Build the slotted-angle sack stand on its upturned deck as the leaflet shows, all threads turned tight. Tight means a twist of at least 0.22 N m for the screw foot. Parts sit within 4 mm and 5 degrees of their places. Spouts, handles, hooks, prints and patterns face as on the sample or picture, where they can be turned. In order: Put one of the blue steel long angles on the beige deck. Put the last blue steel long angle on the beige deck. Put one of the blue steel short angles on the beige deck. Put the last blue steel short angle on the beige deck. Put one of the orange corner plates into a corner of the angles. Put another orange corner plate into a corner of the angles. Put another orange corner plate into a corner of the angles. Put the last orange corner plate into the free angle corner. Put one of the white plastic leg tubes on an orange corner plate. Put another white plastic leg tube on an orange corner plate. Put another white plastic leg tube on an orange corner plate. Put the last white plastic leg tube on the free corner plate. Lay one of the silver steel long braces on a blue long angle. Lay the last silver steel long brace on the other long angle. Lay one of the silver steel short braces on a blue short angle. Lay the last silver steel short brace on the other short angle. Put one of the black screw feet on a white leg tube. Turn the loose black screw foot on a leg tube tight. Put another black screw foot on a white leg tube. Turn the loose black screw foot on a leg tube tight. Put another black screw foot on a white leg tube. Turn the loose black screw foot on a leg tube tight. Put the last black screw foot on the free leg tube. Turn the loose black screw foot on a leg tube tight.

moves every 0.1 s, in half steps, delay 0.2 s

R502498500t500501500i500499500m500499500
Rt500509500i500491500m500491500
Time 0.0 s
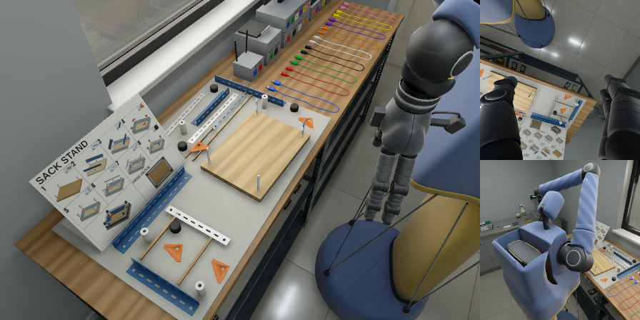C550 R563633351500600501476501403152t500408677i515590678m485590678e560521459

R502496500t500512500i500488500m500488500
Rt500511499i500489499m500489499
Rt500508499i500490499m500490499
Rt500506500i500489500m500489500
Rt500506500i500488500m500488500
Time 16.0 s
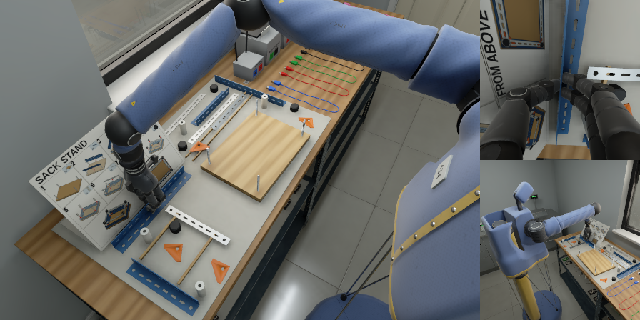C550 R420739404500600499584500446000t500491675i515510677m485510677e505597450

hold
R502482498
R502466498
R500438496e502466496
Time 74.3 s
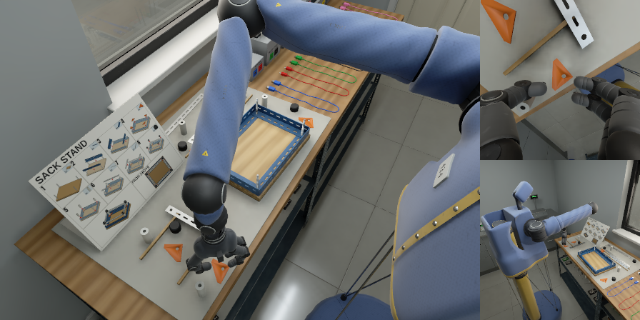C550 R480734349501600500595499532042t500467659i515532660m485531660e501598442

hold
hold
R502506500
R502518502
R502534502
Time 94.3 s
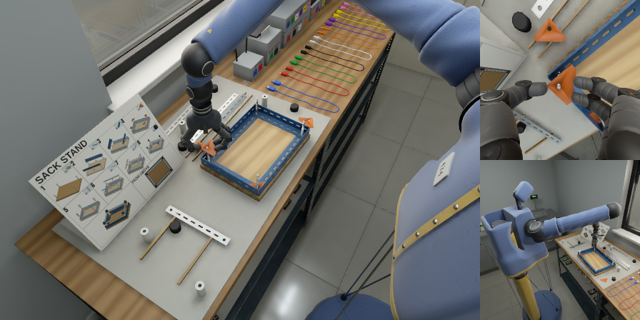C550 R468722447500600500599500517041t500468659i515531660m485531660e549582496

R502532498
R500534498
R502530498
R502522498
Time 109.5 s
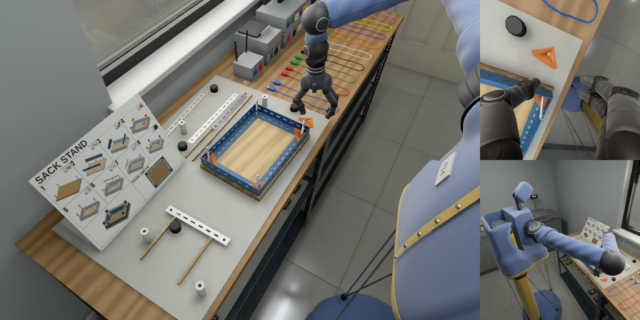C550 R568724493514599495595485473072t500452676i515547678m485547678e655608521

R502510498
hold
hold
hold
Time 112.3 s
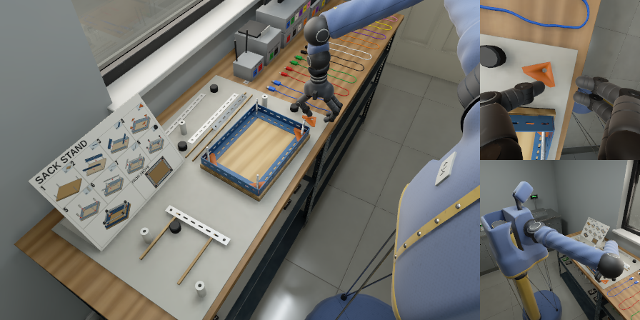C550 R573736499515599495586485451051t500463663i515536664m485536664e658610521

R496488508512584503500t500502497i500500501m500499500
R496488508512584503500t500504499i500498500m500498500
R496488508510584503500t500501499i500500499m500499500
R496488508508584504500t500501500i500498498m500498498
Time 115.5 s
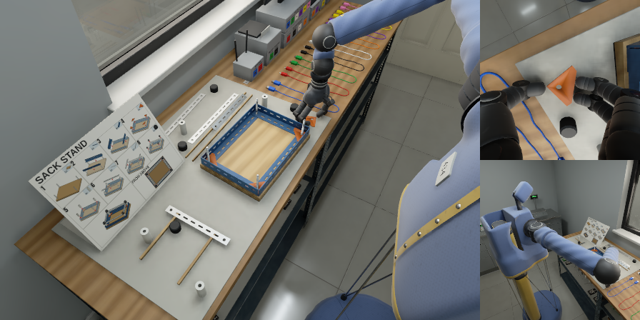C550 R569747506500600500415500448047t500464659i515534660m485534660e665614519

Rt500506500i500495500m500495500
Rt500502499i500499500m500499500
Rt500504498i500498499m500498499
Rt500505497i500497498m500497498
Rt500505498
Ri500496499m500496499
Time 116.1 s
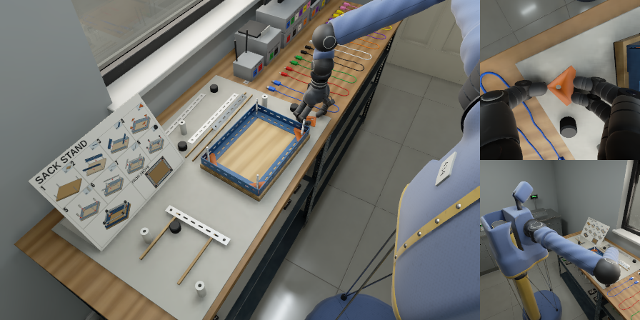C550 R569747506500600500415500448041t500467659i515530660m485531660e665614519

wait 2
R500486496
R500470498
R494444498500498500500
R484424497500492500500
R464422498500478500500
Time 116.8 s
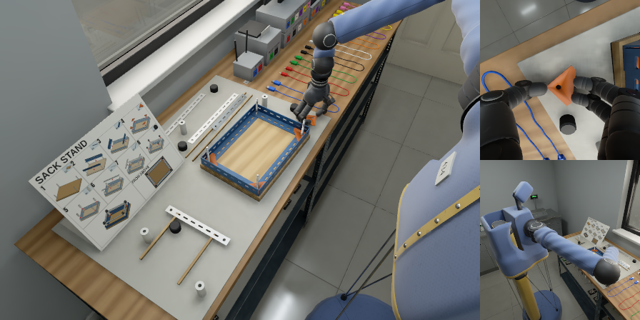C550 R569745506500600500415500448041t500468659i515531660m485531660e666614519

R440430500500464500500
R412444503500448498500
R392456504500436498500
R384462503500430500500
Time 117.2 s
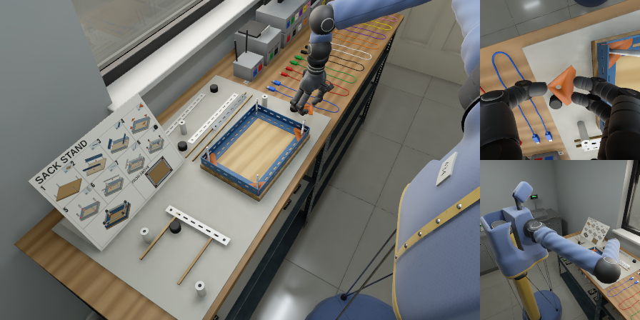C550 R561729506499600500424499435041t500468659i515531660m485531660e663612519

R382462503502430500500e387472513
R392466502502434500500e393470510
R402466502502440500500e408478505
R420474501500450500500e424480502
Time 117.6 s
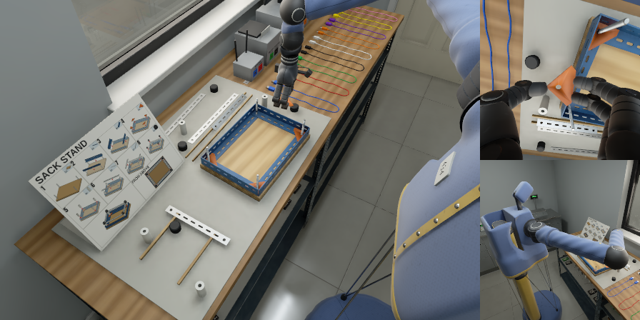C550 R536721507500600499466500406041t500468659i515531660m485531660e639608524

R434478502500460502500e432470496
R450488501502470502500e446470495
R464498500502478502500e460492496
R482504497500486502500
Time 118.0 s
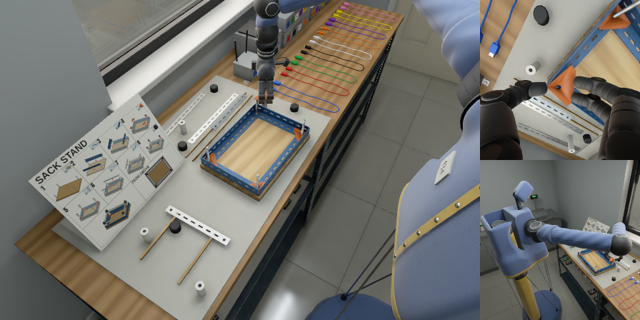C550 R519716508500600499501499400041t500468659i515531660m485531660e620601524

R494512498
R500510498
hold
R502496496502500500500
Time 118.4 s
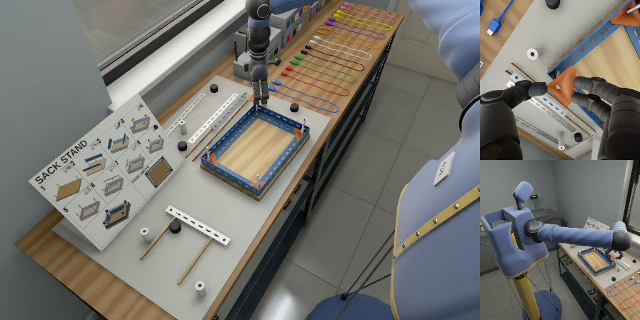C550 R512717509500600499516499401041t500468659i515531660m485531660e615600523

hold
hold
hold
hold
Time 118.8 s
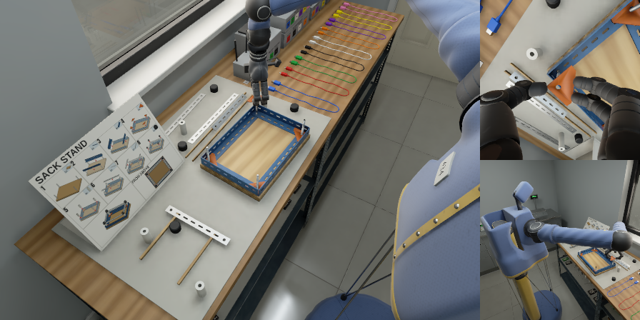C550 R512718509500600500516500401041t500468659i515531660m485531660e615600523

R502500498
R504502498
R506504498
R504504498
R502504498
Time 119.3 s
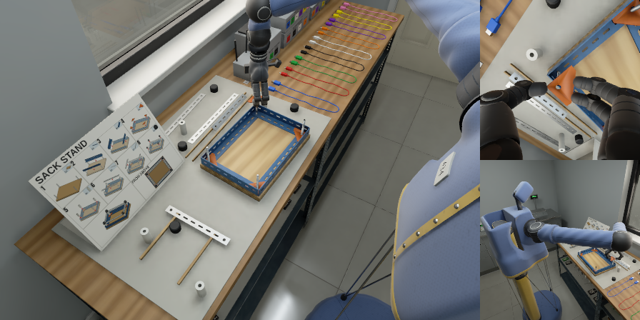C550 R512719509500600500516500401041t500468659i515531660m485531660e615601523

R500506498
R500506498
R502506498
R502504496
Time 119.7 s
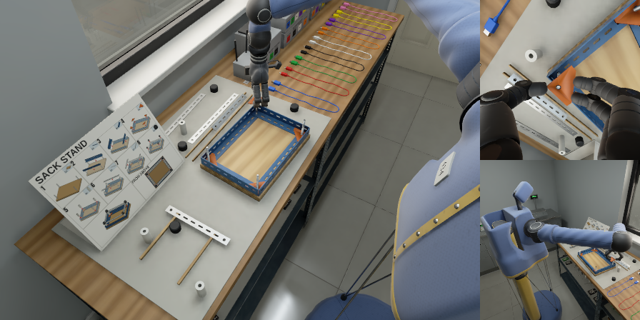C550 R513721509500600500516500401041t500468659i515531660m485531660e615601523

R502502496
hold
hold
R500506496
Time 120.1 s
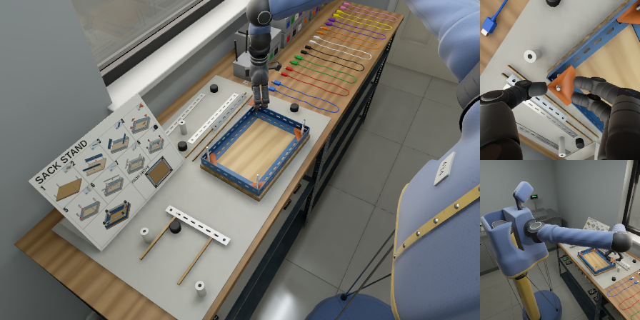C550 R513722509500600500516500401041t500468659i515531660m485531660e615602523

R500518496
R500530498500502500500
R500534498
R500528496
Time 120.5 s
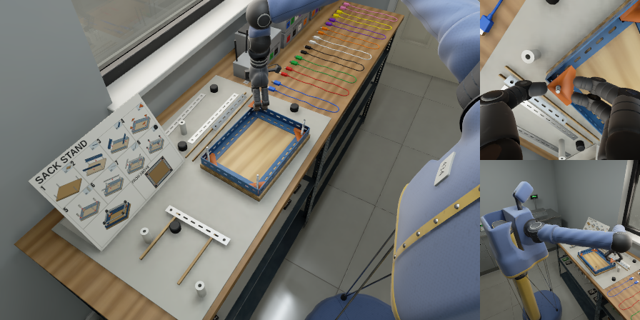C550 R513726509500600500516500401041t500468659i515531660m485531660e614603523

R500518496
R500508498e494498500
Re496496500
hold
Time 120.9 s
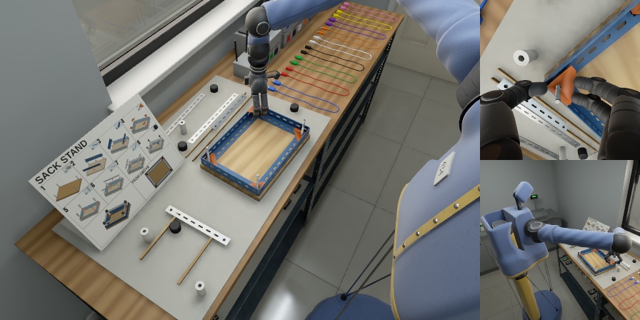C550 R512732509500600500515500401041t500468659i515531660m485531660e612605523

hold
hold
R500496500t500504499i500497499m500497499
Rt500501500i500499500m500499500
R502496500t500499500i500501500m500501500
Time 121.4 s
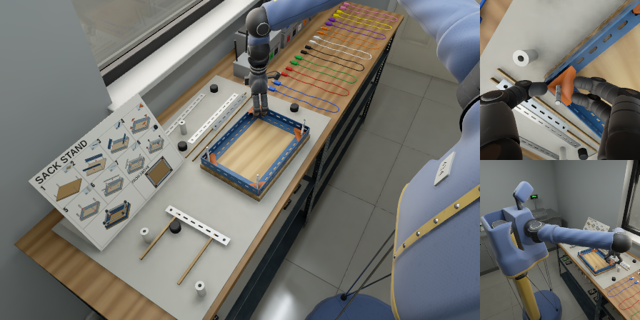C550 R512732509500600500515500401041t500468659i515531660m485531660e612605523

Rt500497500i500502500m500502500
R500496498t500496500i500504500m500504500
Rt500496502i500505502m500505502
Ri500503502m500503502
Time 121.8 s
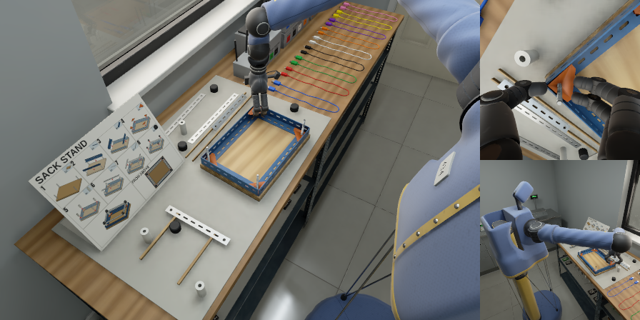C550 R512732510500600500515500401042t500467659i515531660m485531660e612605523

hold
hold
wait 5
R502482498t500506498i500492498m500492498
R502466498i500490498m500490498
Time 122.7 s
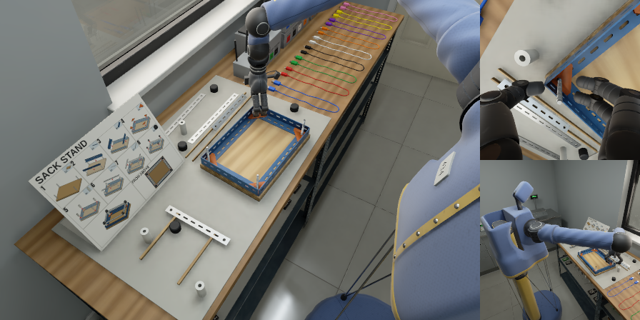C550 R512732509500600500515500401051t500463661i515536662m485536662e612605523

R504446504500494500500
R509434513498486498500t500502499
R518442531496470496500t500504499i500499499m500499499
R525462548494456496500t500506499i500498499m500498499
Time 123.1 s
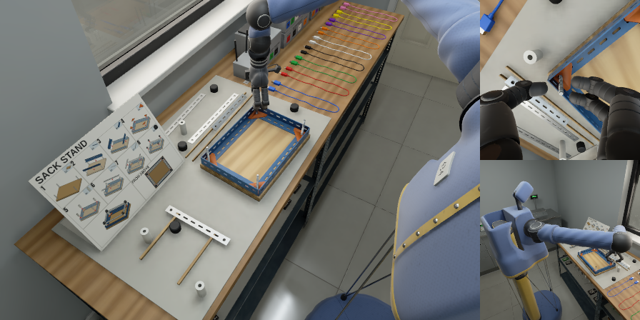C550 R513724511500600500519500402036t500468659i515527660m485527660e614603523

R529482556492450496500t500501500i500499500m500499500e514492501
R529498554492452496500t500501500i500498500m500498500e504496500
R522514541494462496500i500500501m500500501e492504500
R516528527498474498500t500501500i500501500m500501500e490508499
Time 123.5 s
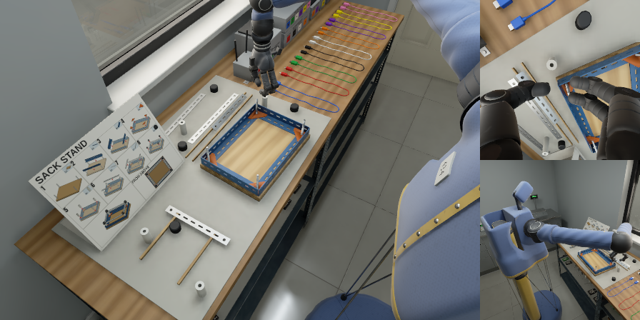C550 R518717521503600495549494413031t500472658i515525660m485525660e619600523

R507528512500486500500i500501500m500501500
R504522502
hold
R502502496
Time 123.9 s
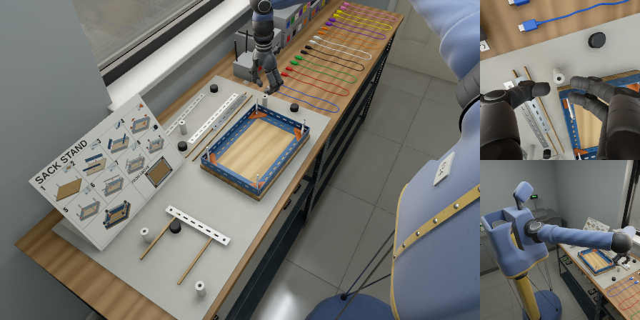C550 R521723527505600493563491423031t500472658i515526660m485526660e618601523

hold
hold
R500510498
R502528498
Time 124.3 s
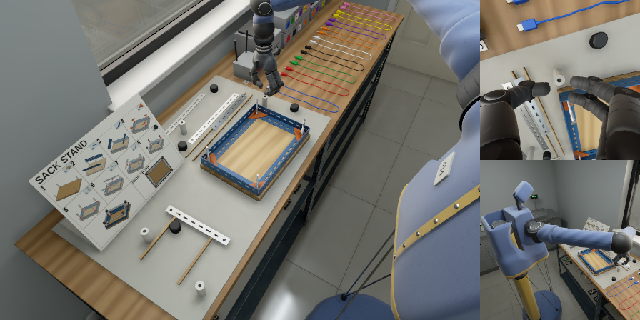C550 R521725527505600493563492423031t500473658i515526660m485526660e618602523

R502546498
R500552498500500500500t500504500i500496500m500496500
R502544496t500505500i500495500m500495500
R502526496t500505500i500495500m500495500
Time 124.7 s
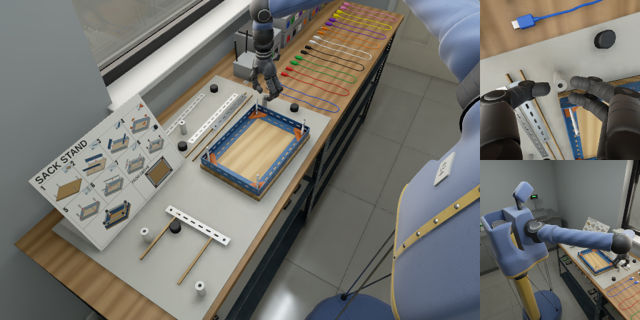C550 R521733527506600493563491423031t500473658i515526660m485526660e617604523

R502510498t500503500i500495500m500495500
Rt500503500i500495500m500495500
Ri500495500m500495500
Rt500503500i500495500m500498500
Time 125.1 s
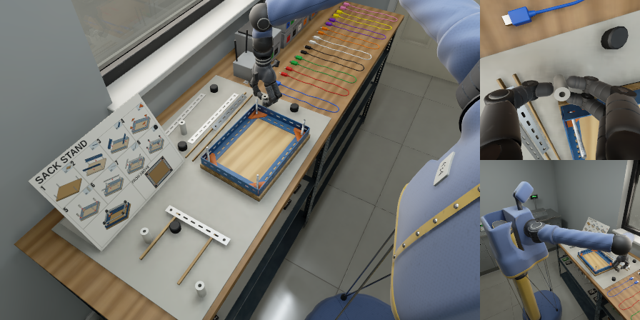C550 R521738527506600493563491423019t500478659i515519660m485519660e615607523

Rt500498500i500495500m500501500
Rt500501499i500499499m500498499
Rt500505497i500498498m500495498
Ri500498498
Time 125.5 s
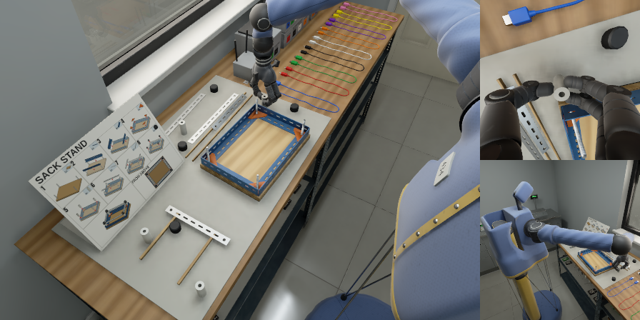C550 R521738527506600493563491423016t500478659i515515661m485518660e615607523

Rt500506497i500497498m500495498
Ri500496498
R502494496t500507497i500495498m500493497
R502482496
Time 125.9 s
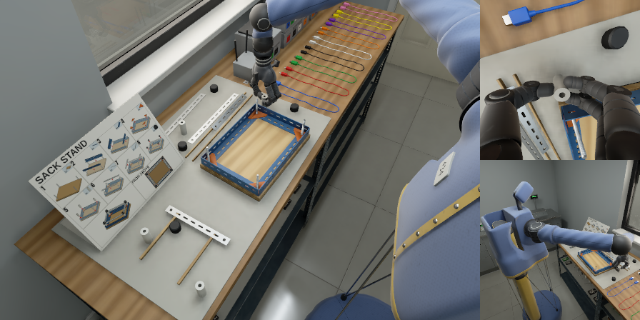C550 R521738527506600493563491423013t500480658i515515659m485516660e615607523

R500466496e500484500
R498438492
R493414484
R486404465t500507497i500494498m500492497
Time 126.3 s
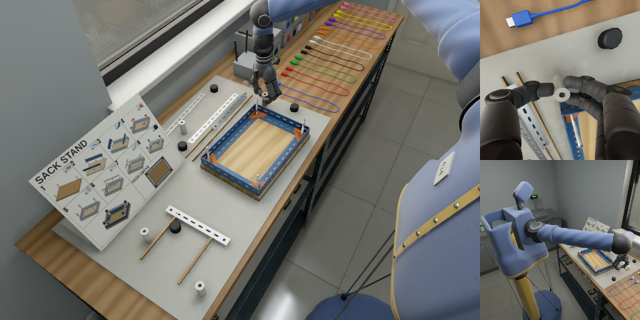C550 R521734527505600493563491423013t500481658i515514660m485516660e616605523

R475404448t500508496i500494497m500492496
R469420440t500509496i500493497m500491496e470464494
R469438440e462454492
R477460451e472470494
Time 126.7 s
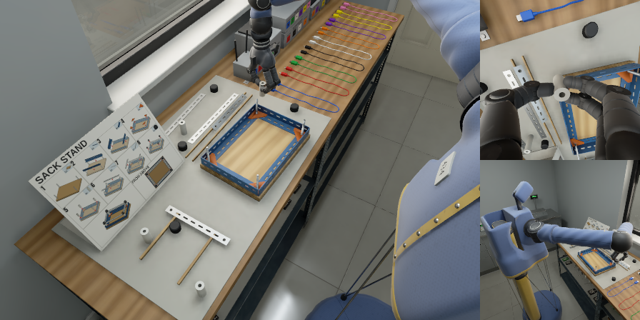C550 R518716521505600494563492422012t500481658i515514660m485516660e618599523

R484478465e478488497
R495500482t500506498i500495498m500493497e488502499
R498510492t500506497e490506499
R500508496
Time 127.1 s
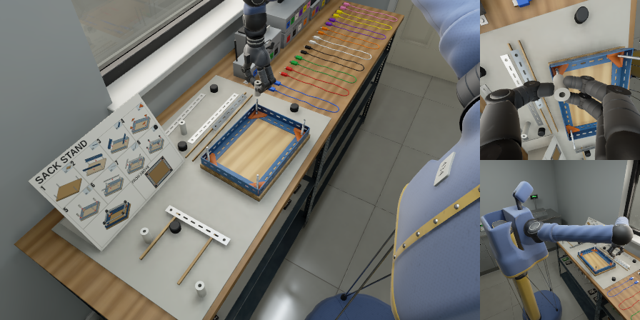C550 R512707510505600494563492423012t500481658i515514660m485516660e612592522

R500500496
hold
hold
hold
